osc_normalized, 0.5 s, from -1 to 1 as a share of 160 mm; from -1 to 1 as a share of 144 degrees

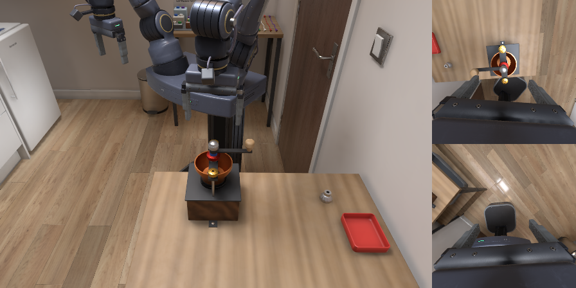R 367 -87 1129, 0 0 -100, 0 -100 0, 110. L 447 399 1118, -1 0 -100, 46 -89 0, 110. Base. Camera 924 778 1500, -63 -49 -61, -61 79 0

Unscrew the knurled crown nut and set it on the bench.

[-0.001, 0.003, 0.001, 0.000, 0.000, 0.000, -1.00, 0.006, 0.031, -0.054, -0.001, -0.002, -0.066, -1.00, 0.000, 0.000, 0.000]
